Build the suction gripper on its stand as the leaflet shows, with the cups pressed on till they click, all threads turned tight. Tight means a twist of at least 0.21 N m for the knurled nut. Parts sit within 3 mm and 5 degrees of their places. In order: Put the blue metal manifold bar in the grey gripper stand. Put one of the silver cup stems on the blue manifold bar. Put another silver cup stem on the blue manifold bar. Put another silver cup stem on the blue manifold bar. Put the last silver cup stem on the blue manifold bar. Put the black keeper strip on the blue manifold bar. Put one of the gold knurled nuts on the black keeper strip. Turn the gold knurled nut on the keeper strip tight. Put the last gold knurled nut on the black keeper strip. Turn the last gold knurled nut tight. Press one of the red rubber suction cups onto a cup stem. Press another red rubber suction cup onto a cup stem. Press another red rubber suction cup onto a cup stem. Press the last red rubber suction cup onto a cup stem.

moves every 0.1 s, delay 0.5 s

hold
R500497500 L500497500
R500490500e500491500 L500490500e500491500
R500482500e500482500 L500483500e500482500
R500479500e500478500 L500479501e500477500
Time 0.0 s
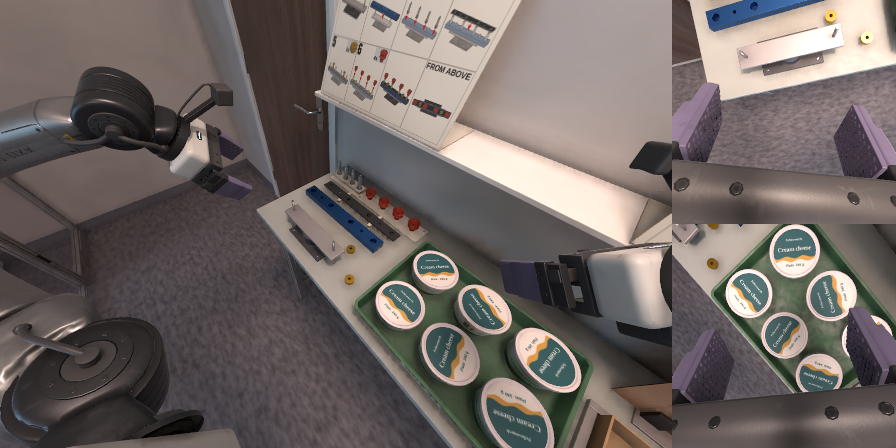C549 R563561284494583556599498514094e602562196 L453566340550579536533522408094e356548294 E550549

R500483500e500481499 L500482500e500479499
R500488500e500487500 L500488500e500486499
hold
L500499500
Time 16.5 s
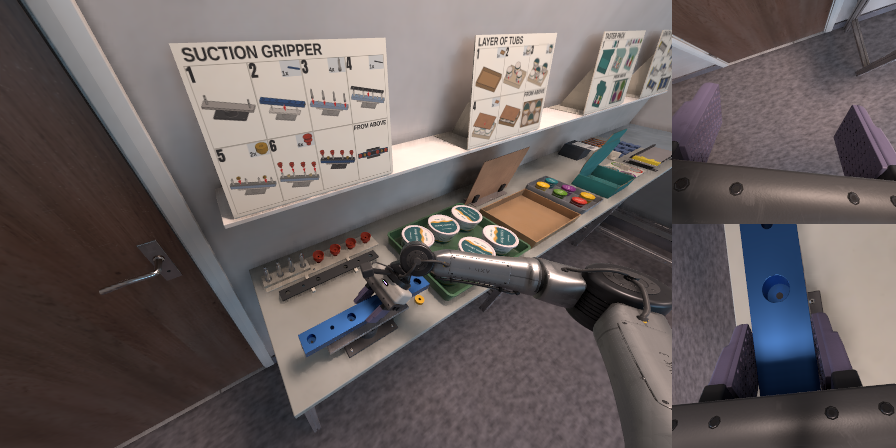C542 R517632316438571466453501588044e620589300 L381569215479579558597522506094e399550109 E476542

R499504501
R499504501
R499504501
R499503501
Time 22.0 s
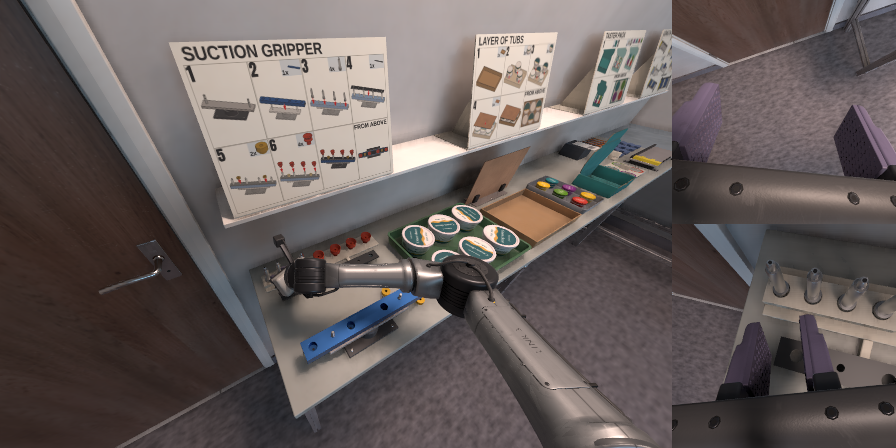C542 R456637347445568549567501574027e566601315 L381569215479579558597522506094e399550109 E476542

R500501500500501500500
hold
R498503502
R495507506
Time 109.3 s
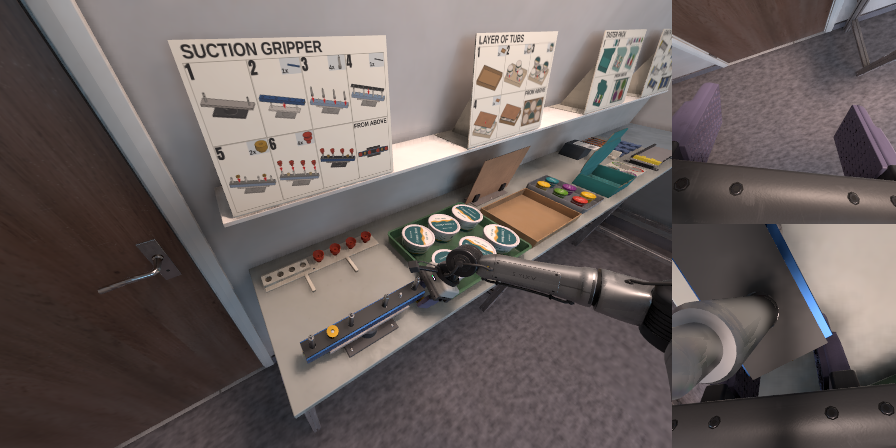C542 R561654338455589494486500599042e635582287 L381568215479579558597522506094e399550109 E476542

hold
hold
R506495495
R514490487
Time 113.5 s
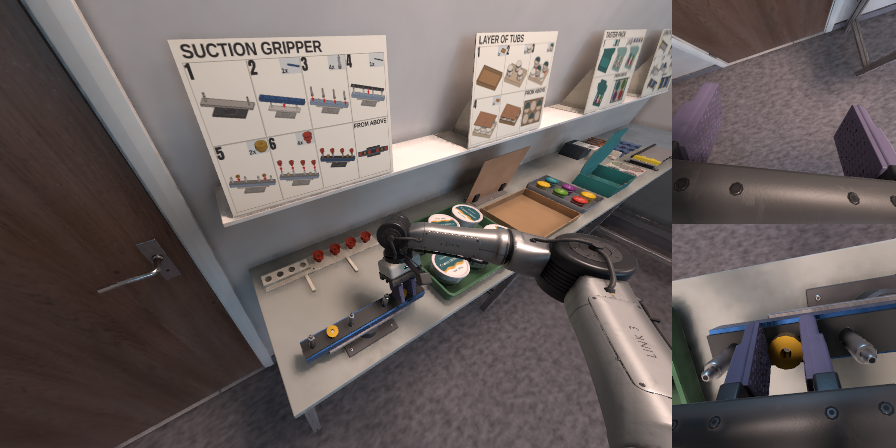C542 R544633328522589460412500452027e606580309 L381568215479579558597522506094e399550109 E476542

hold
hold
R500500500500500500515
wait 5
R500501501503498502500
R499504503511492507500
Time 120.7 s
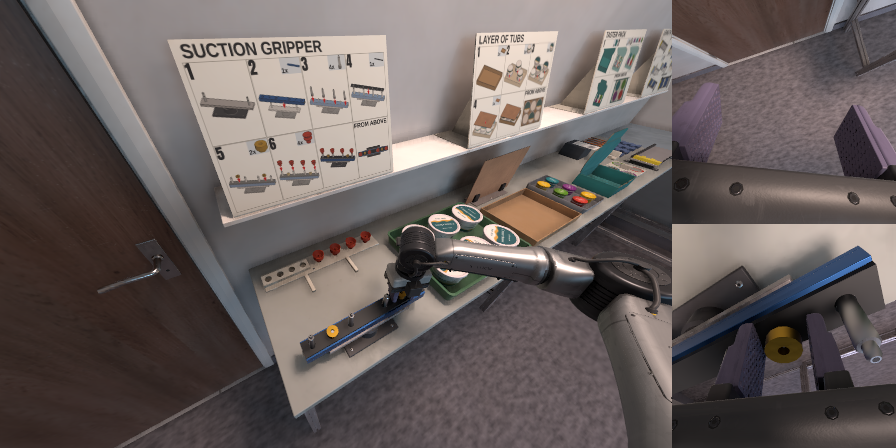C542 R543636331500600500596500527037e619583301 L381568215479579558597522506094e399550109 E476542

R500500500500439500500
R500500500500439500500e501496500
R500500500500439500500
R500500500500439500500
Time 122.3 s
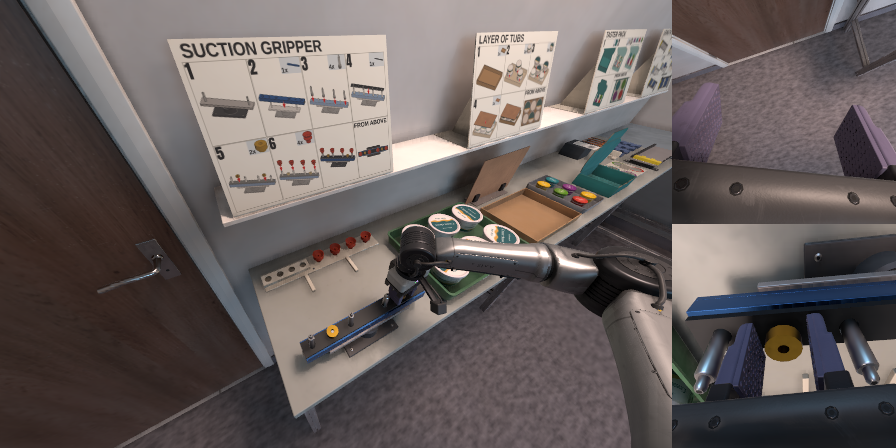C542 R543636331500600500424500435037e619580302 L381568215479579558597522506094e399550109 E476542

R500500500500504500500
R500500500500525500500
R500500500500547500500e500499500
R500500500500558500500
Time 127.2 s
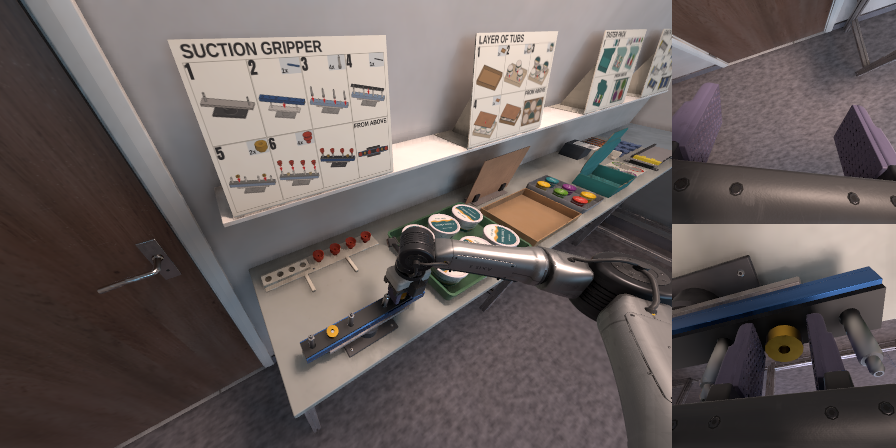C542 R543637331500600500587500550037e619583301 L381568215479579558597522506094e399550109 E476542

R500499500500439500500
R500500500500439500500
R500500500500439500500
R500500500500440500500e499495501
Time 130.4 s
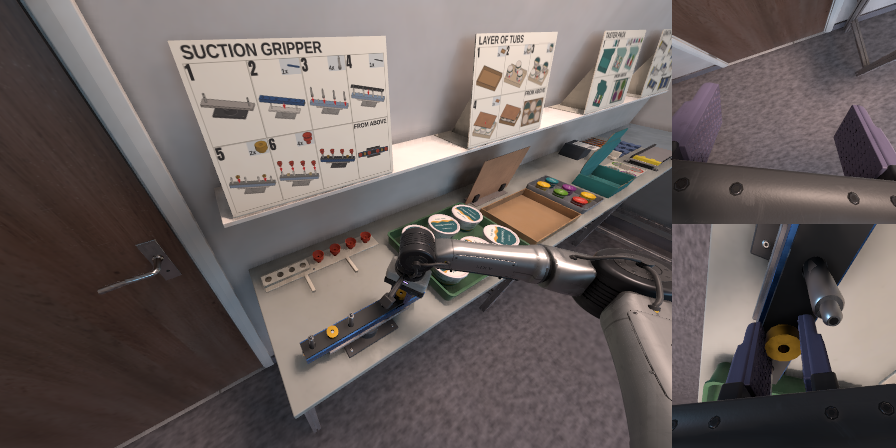C542 R543637331500600500420500560025e619581301 L381568215479579558597522506094e399550109 E476542

R499500500500561500500
R499500500500560500500e500500500
R499500500500561500500
R499500500500561500500
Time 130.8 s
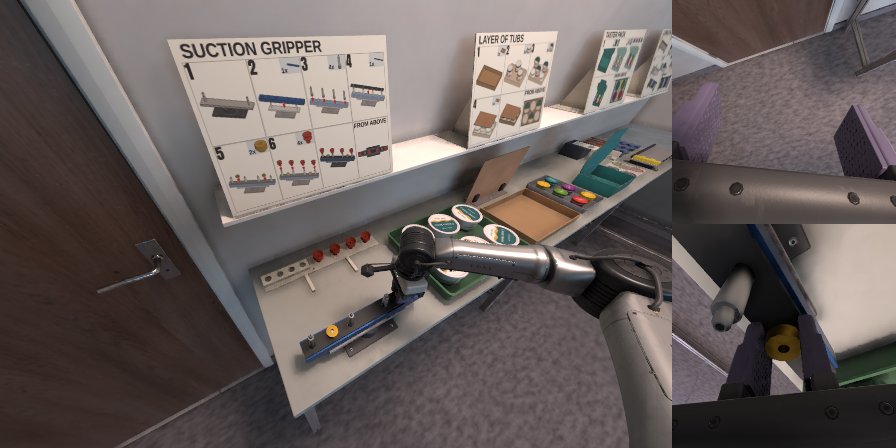C542 R543636331500600500496500600025e619582301 L381568215479579558597522506094e399550109 E476542

R500500500500561500500
R500500501500561500500e500500500
R500500501500561500500
R500500501500561500500
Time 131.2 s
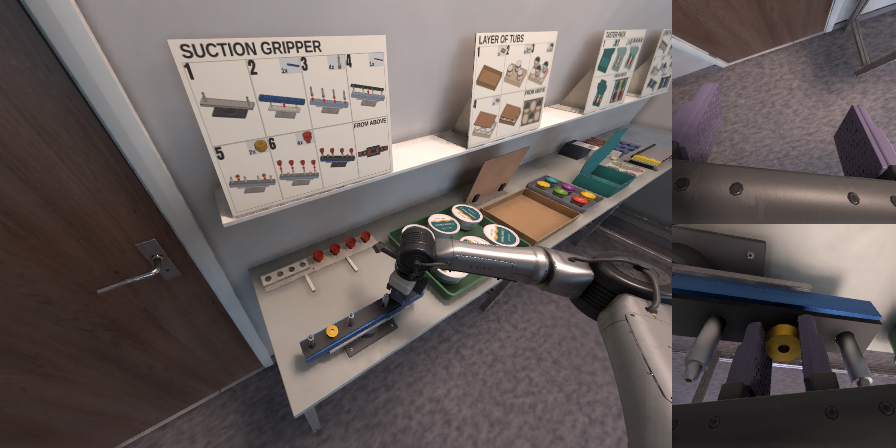C542 R543637331500600500574500567025e619583301 L381568215479579558597522506094e399550109 E476542

R500500500500561500500
R500500500500561500512
R500500500500561500500e500500500
R500500500500557500500
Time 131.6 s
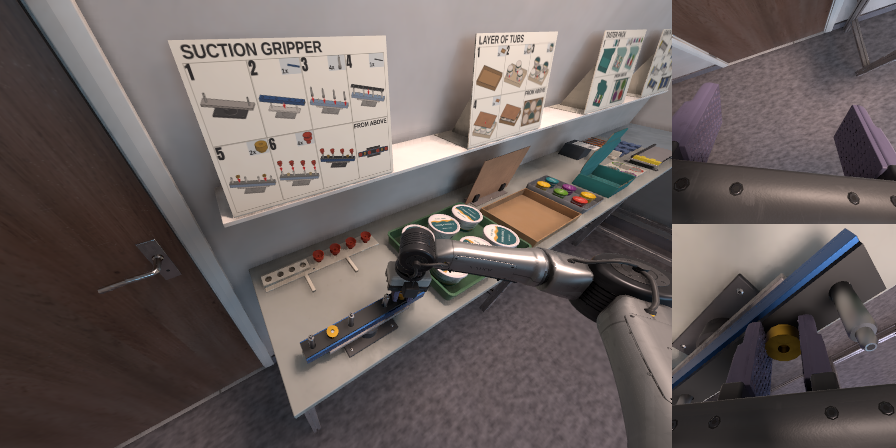C542 R543637331500600500599500485025e619584301 L381568215479579558597522506094e399550109 E476542

R500500500500536500500
R500500500500514500500
hold
hold
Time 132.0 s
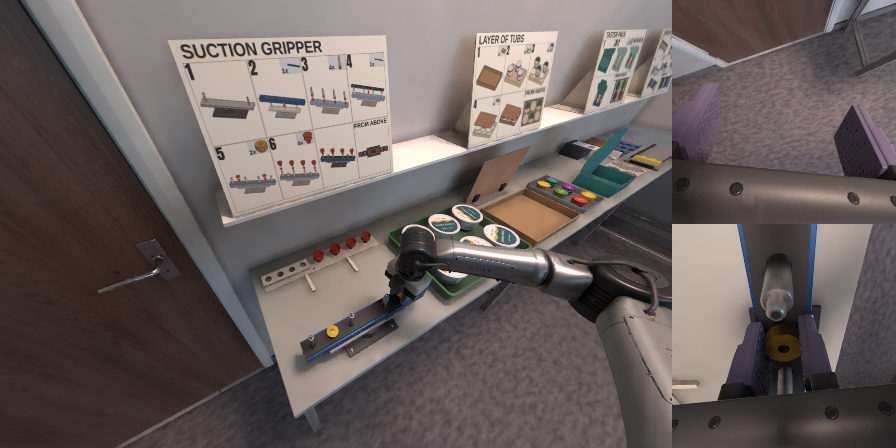C542 R543637331500600500550500414025e619585301 L381568215479579558597522506094e399550109 E476542

hold
hold
R500500500500475500500
R500500500500451500500
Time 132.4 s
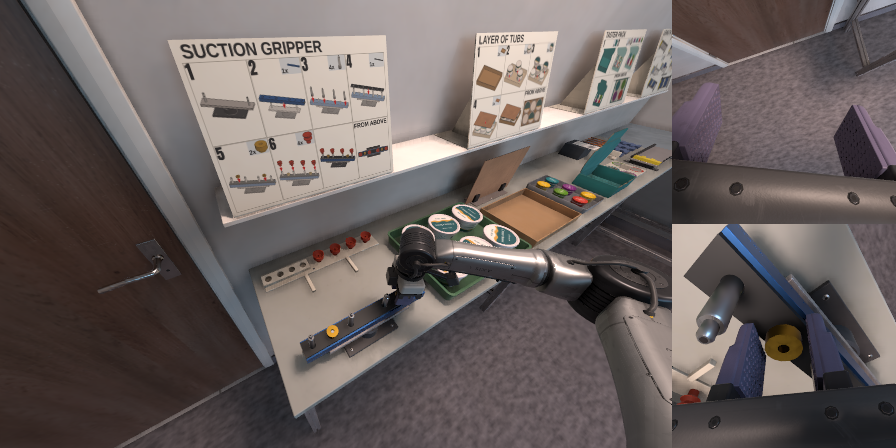C542 R543637331500600500498500400037e619585301 L381568215479579558597522506094e399550109 E476542

R500500500500440500500e499496501
R500500500500439500500
R501499500500439500500
R501500500500439500500
R500500500500439500500
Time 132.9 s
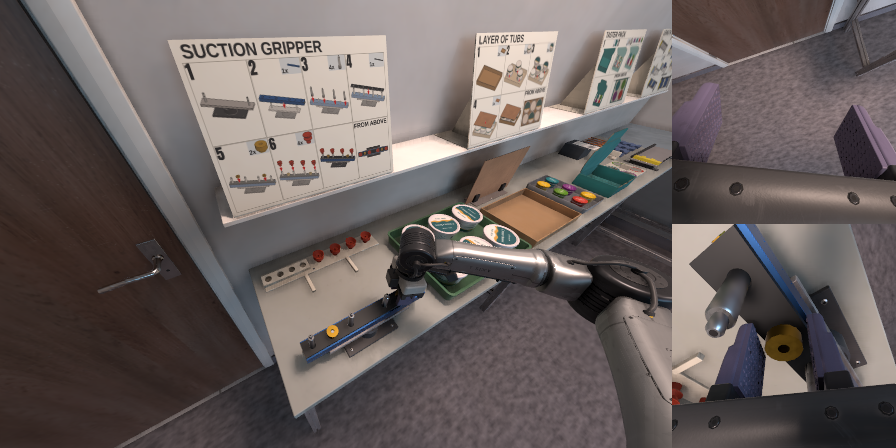C542 R543637331500600500522500402037e619585301 L381568215479579558597522506094e399550109 E476542

R500500500501439500500e501496500
R500500500501440500500
R500500500500440500500
R500500500500439500500
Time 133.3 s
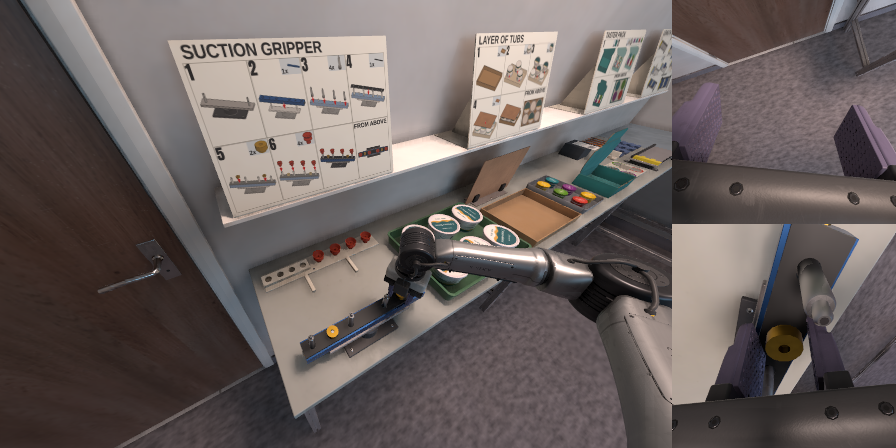C542 R543637331500600500589500455037e619584301 L381568215479579558597522506094e399550109 E476542

R500500500500439500500
R500500500500439500500e499496501
R500500500500439500500
R500499501500439500500
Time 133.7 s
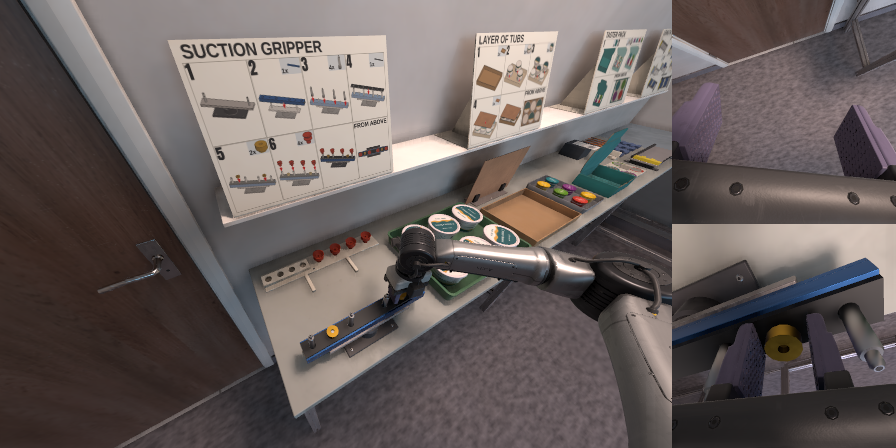C542 R543637331500600500592500540037e619583301 L381568215479579558597522506094e399550109 E476542

R500499500500439500500
R500500500500439500500
R500500500500440500500e499495501
R500500500500440500500
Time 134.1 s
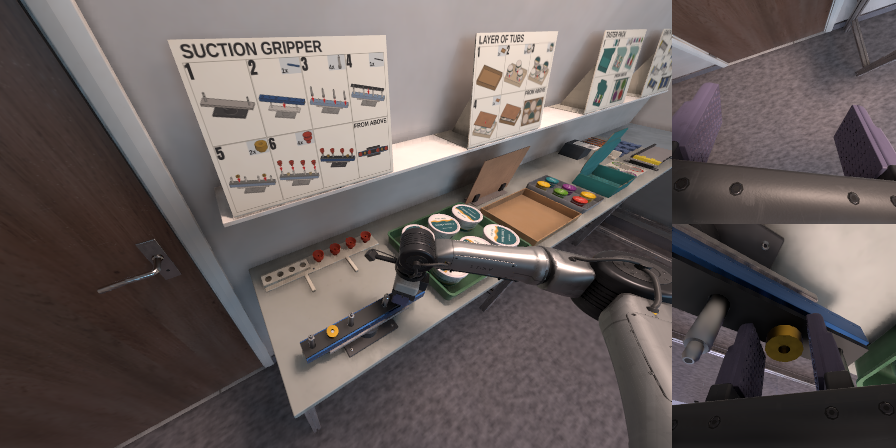C542 R543637331500600500526500596037e619582301 L381568215479579558597522506094e399550109 E476542

R500500500500439500500
R500500500500439500500
R500500500500439500500
R500500500500439500500
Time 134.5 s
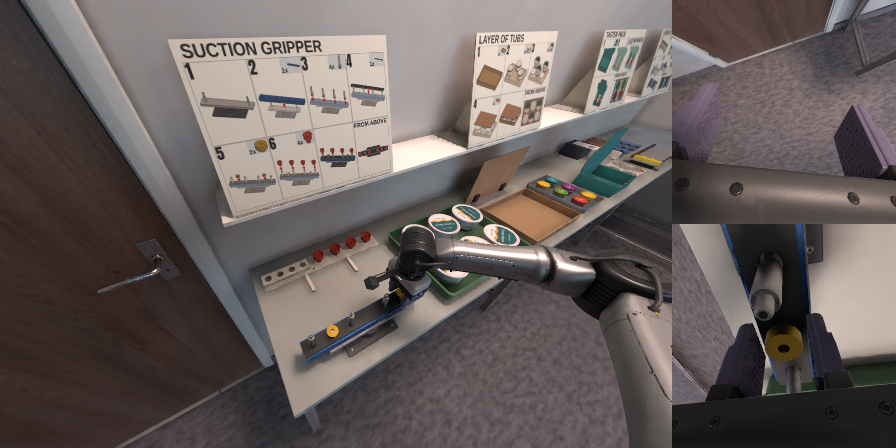C542 R543637331500600500442500581037e619582301 L381568215479579558597522506094e399550109 E476542

R500500500500439500500e499495501
R500500500500439500500
R500500501500443500463
R500500500500464500500
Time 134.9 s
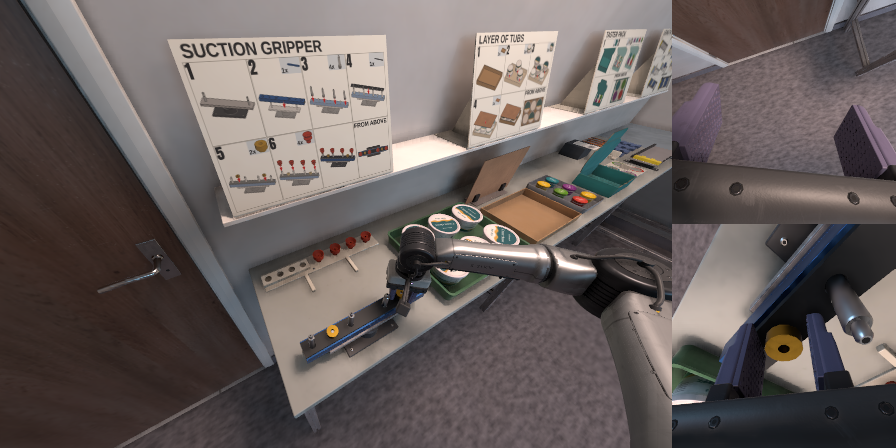C542 R543636331500600500400500507037e619581301 L381568215479579558597522506094e399550109 E476542

R500500500500486500500
hold
R500500500
hold
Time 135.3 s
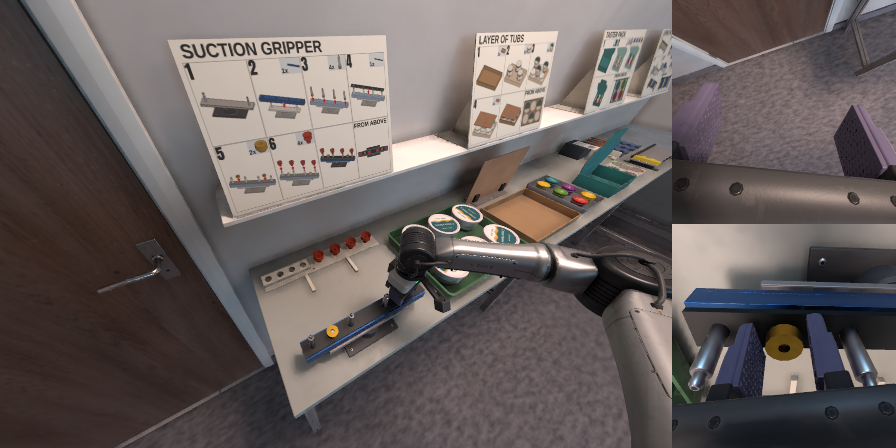C542 R543637331500600500432500427037e619580302 L381568215479579558597522506094e399550109 E476542

R500500500501505500500
R500500500500525500500
R500500500500547500500
R500500500500558500500
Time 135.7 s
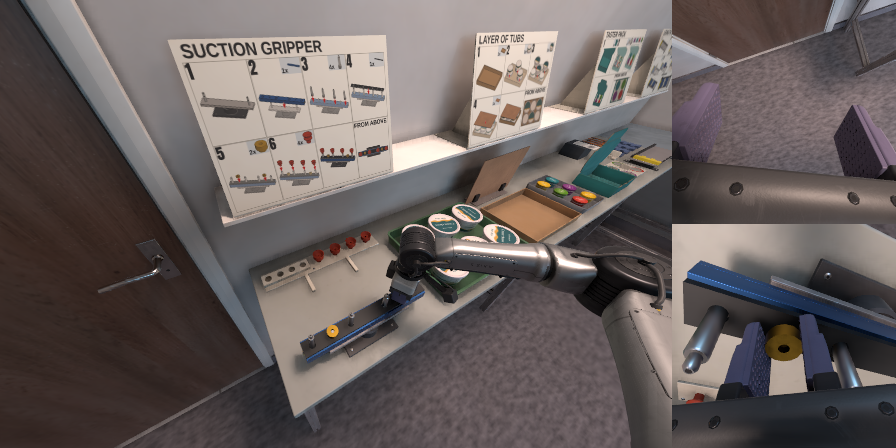C542 R543637331500600500449499414027e619580302 L381568215479579558597522506094e399550109 E476542

R500500500500561500500e500500500
R500500500500561500500
R500500500500561500500
R500500500500561500500
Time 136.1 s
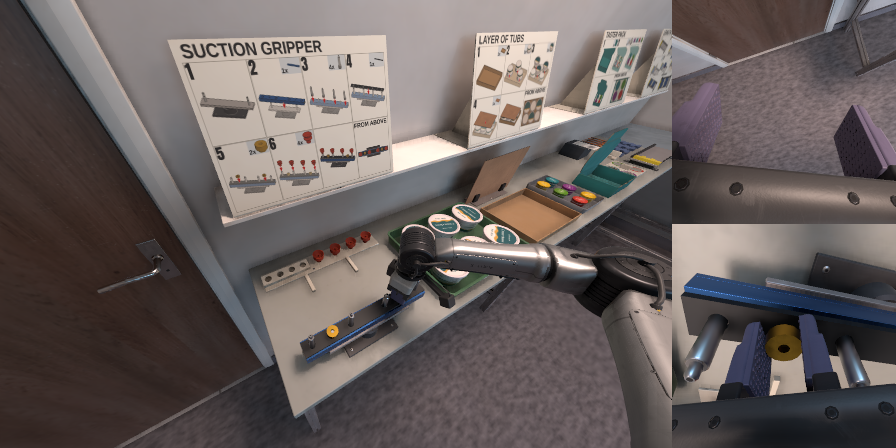C542 R543637331500600500430500428027e619580302 L381568215479579558597522506094e399550109 E476542

R500500500500561500500e501498500
R500500500500561500500
R500500500500560500500
R500500500500561500500
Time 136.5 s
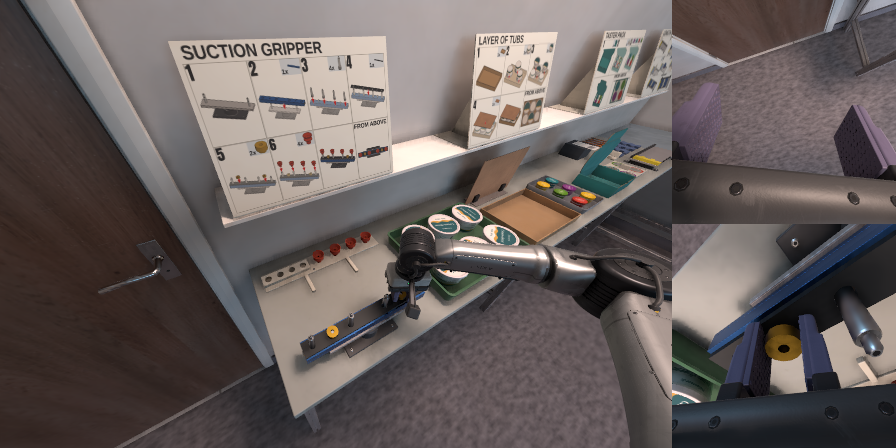C542 R543637331500600500400500508027e619581301 L381569215479579558597522506094e399550109 E476542

R500500500500561500500
R500500500500561500500
R500500500500561500500e500500500
R500500500500561500500
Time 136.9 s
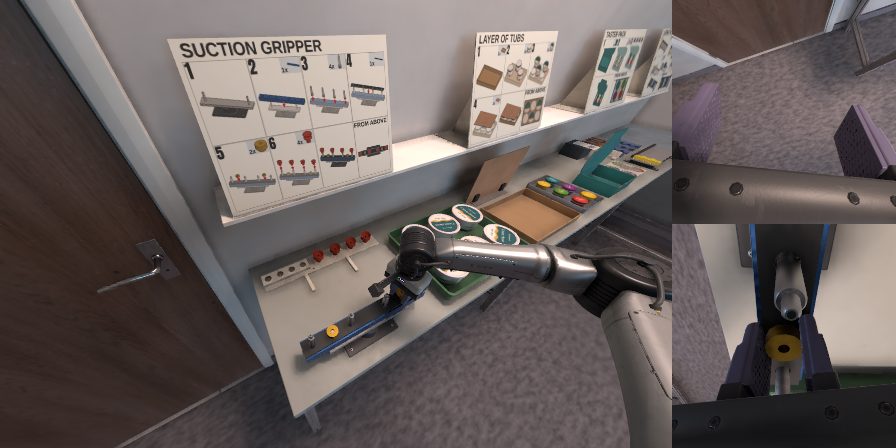C542 R543636331500600500443500582027e619581301 L381568215479579558597522506094e399550109 E476542

R500500500500561500500
R500500500500561500500
R500500500500561500500e500500500
R500500500500561500500
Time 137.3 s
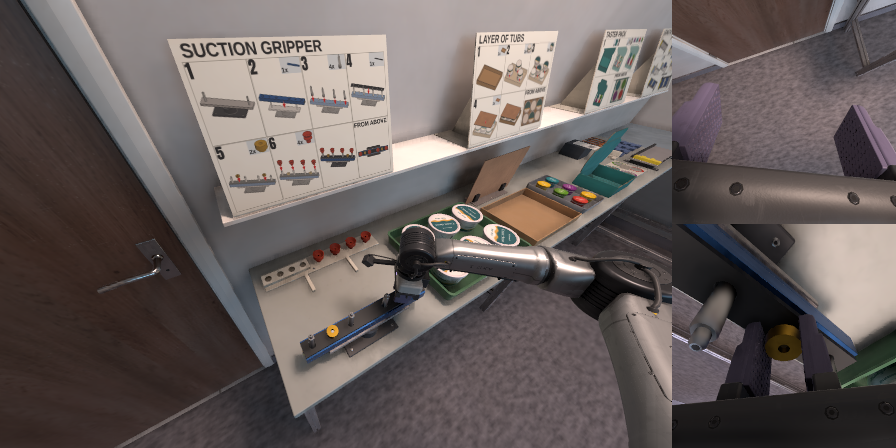C542 R543637331500600500528500596027e619582301 L381568215479579558597522506094e399550109 E476542

R500500500500561500500
R500500500500561500500
R500500500500561500500
R500500500500561500500e500500500
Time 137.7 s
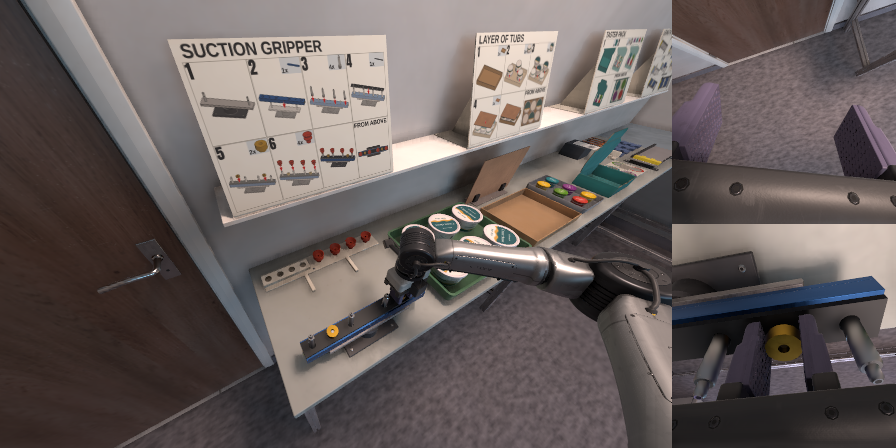C542 R543637331500600500592500539027e619583301 L381568215479579558597522506094e399550109 E476542

R500500500500561500511
R500500500500561500500
R500500500500557500500
R500500500500536500500
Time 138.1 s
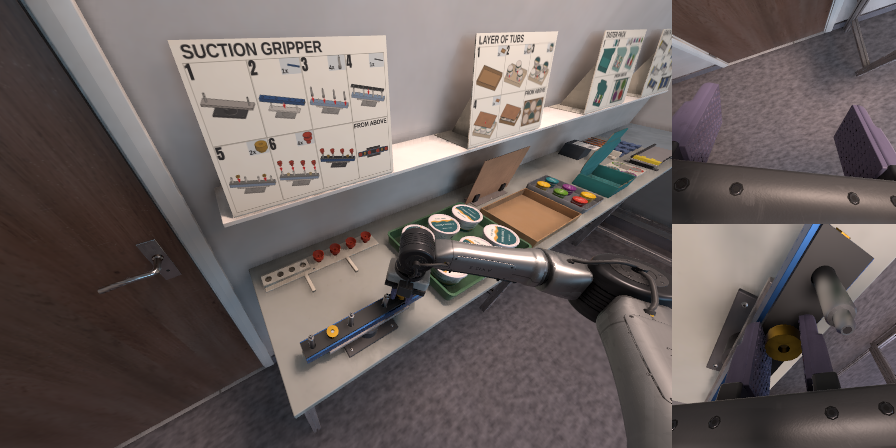C542 R543637331500600500589500454027e619584301 L381568215479579558597522506094e399550109 E476542

R500500500500514500500
hold
hold
hold
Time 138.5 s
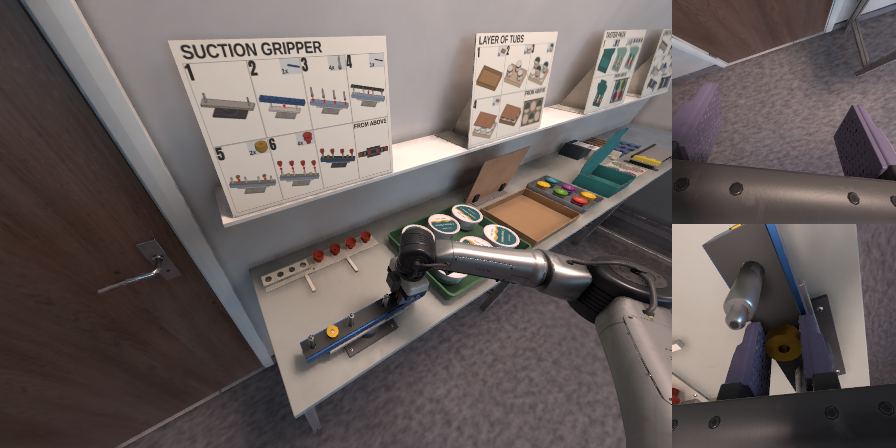C542 R543637331500600500521500402029e619585301 L381568215479579558597522506094e399550109 E476542

hold
R500500500500477500500e499497501
R500500500500453500500
R500500500500443500500
R500500500500442500500
R500500500500442500500e501497500
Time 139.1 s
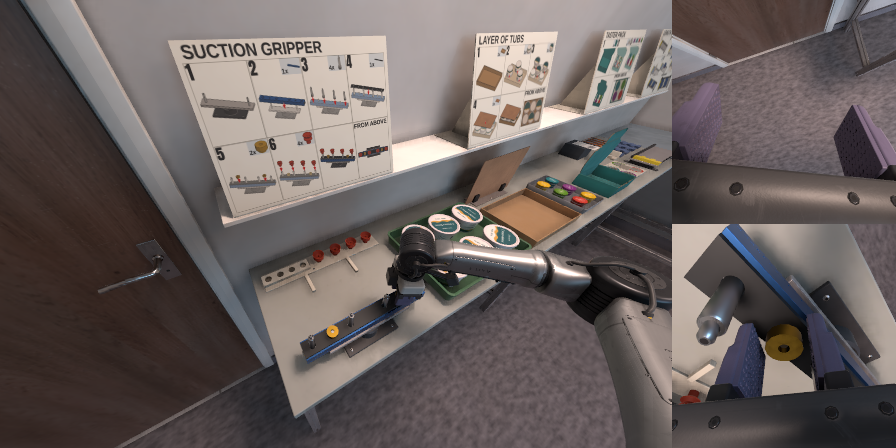C542 R543637331500600500499500400038e619586301 L381568215479579558597522506094e399550109 E476542

R500500500500443500500
R500500501500443500500
R500501500500442500500e499496501
R500500500500442500500
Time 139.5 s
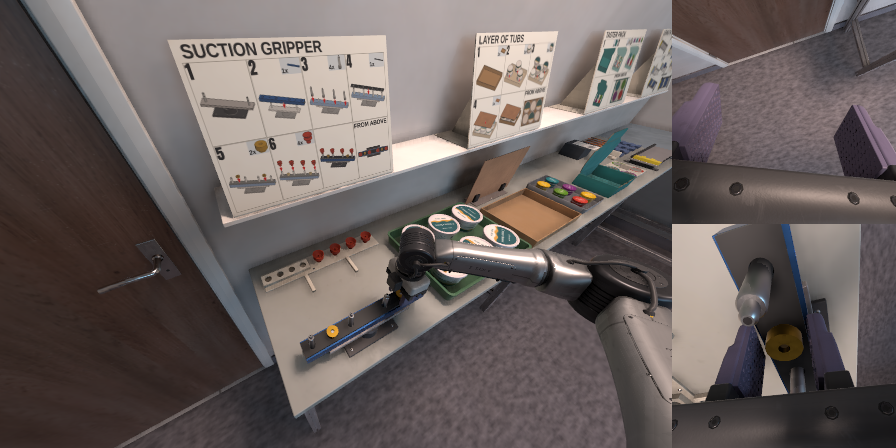C542 R543637331500600500550500413038e619585301 L381568215479579558597522506094e399550109 E476542

R501499500500442500500
R500500500500442500500
R500500500500442500500
R500500500500443500500
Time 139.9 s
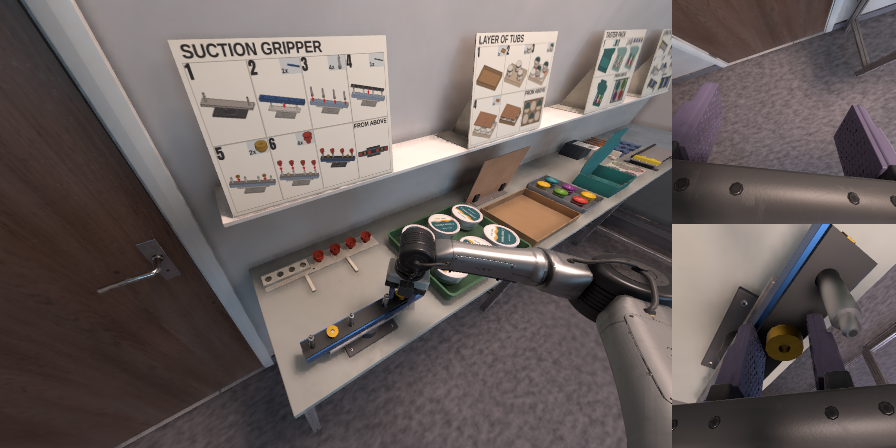C542 R543637331500600500598500479038e619584301 L381568215479579558597522506094e399550109 E476542

R500500500500443500500e501496500
R500500500500442500500
R500500500500442500500
R500500500500442500500
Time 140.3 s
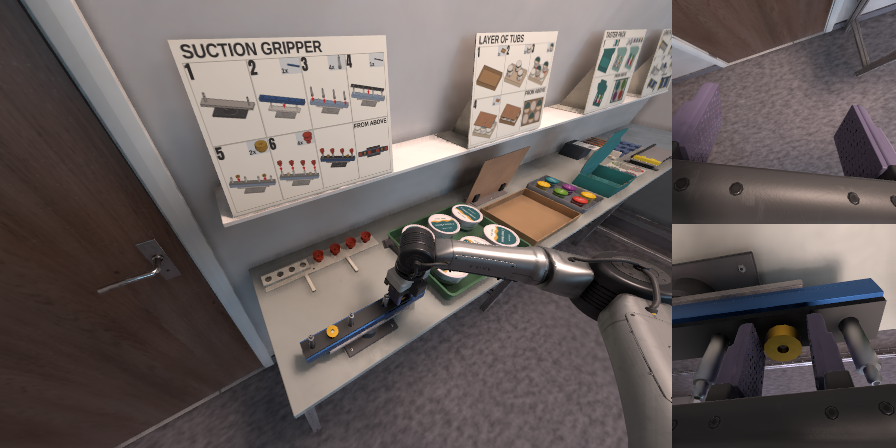C542 R543637331500600500580500560038e619583301 L381568215479579558597522506094e399550109 E476542

R500500500500443500500
R500500500500443500500e501496500
R500500500500442500500
R500500500500442500500
